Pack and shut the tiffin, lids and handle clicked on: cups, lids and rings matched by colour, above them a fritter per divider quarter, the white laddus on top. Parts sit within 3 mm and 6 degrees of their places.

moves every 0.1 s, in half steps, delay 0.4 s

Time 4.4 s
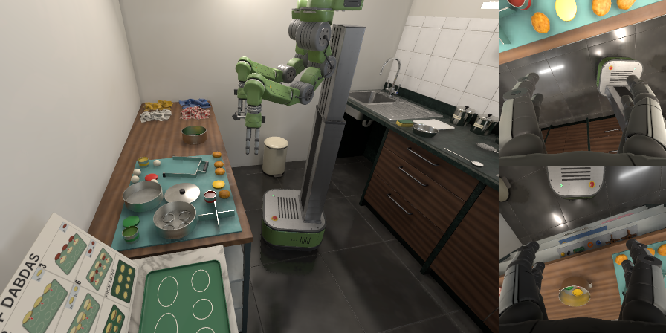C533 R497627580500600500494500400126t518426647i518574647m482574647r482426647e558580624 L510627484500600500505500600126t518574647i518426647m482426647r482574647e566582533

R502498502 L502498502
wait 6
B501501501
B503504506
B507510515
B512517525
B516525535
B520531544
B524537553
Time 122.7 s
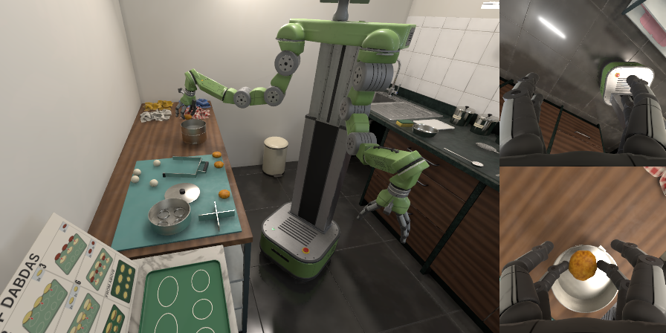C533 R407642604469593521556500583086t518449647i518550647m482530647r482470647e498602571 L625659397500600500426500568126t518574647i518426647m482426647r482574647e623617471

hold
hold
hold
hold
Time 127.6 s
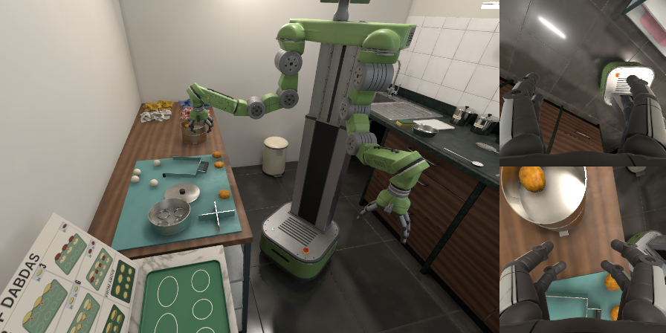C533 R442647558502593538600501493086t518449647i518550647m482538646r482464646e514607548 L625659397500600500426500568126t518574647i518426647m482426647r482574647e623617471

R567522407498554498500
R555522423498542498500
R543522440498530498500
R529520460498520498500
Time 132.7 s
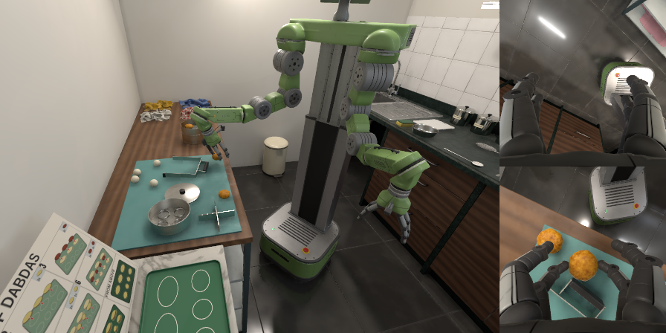C533 R465661528528593524565500424086t518449647i518550647m482531647r482469647e518601543 L625660397500600500426500568126t518574647i518426647m482426647r482574647e623617471

R452462606500488500500
R451460609500488502500e464462533 Le500502500
R453460608502490502500e462466533
R450460607502490502500e458472535
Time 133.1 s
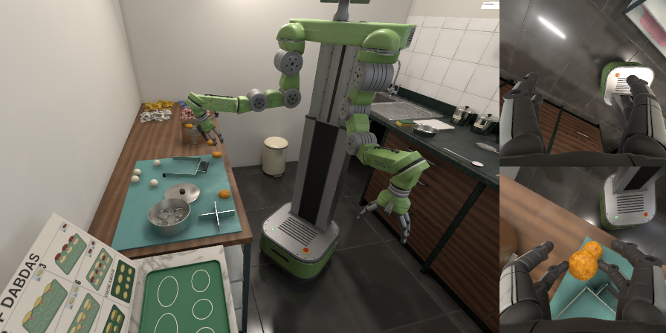C533 R454652550527593526570499429086t518449647i518550647m482531647r482469647e512595549 L625659397500600500426500568126t518574647i518426647m482426647r482574647e623617471

R450462607502488502500
R450460607502488502500e452480540
R454462604500490502500e451482542
R457472598500492502500
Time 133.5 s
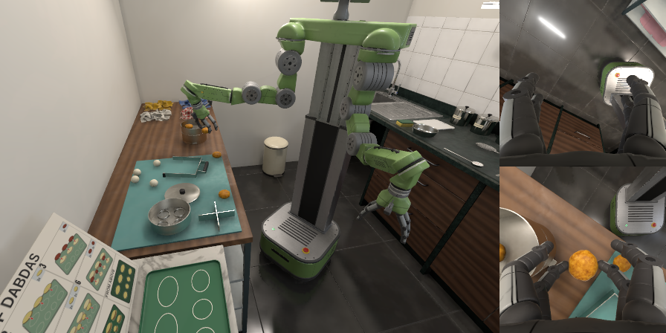C533 R444644573525593528575499434086t518449647i518550647m482531647r482469647e504588557 L625660397500600500426500568126t518574647i518426647m482426647r482574647e623617471

R462486587502492502500
R471508564502494502500
R481524541500496502500
R490526521
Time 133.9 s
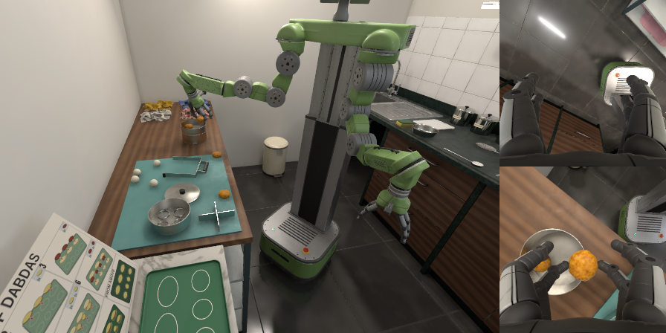C533 R432636598523593529580499441086t518449647i518550647m482531647r482469647e494584566 L625659397500600500426500568126t518574647i518426647m482426647r482574647e623618471

R497520508
R500514500502498502500
R502510500
R502506500
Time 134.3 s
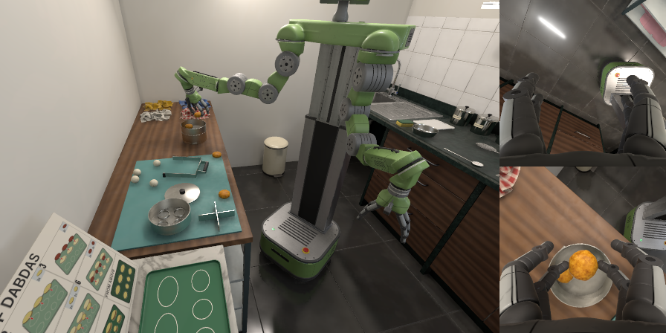C533 R428639608522593530582499443086t518449647i518550647m482531647r482469647e489584571 L625659397500600500426500568126t518574647i518426647m482426647r482574647e623618471

hold
R502500500
hold
hold
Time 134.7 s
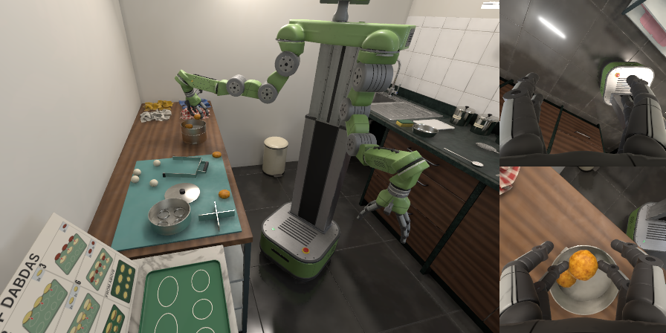C533 R427643609521593531583500444086t518449647i518550647m482531647r482469647e489586571 L625659397500600500426500568126t518574647i518426647m482426647r482574647e623618471

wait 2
R504498498
hold
R504496500
R504496500
hold
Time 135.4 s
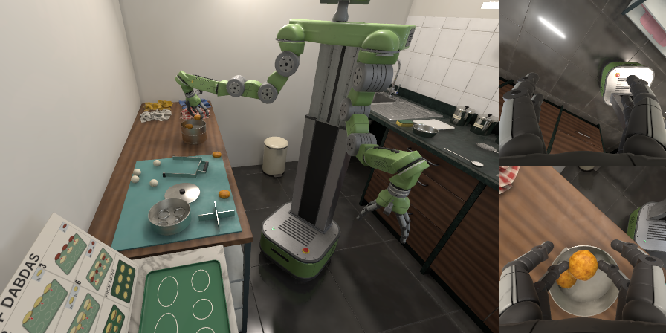C533 R427643608521593531583500444086t518449647i518550647m482531647r482469647e489587570 L625659397500600500426500568126t518574647i518426647m482426647r482574647e623618471

hold
R502518500
R504540500
R504552500
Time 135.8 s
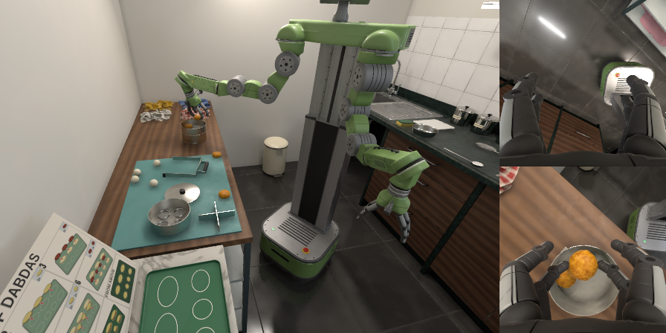C533 R428643608521593531583500444086t518449647i518550647m482531647r482469647e489587570 L625659397500600500426500568126t518574647i518426647m482426647r482574647e623618471

R502548502
R502536502
R502524500
R502514500
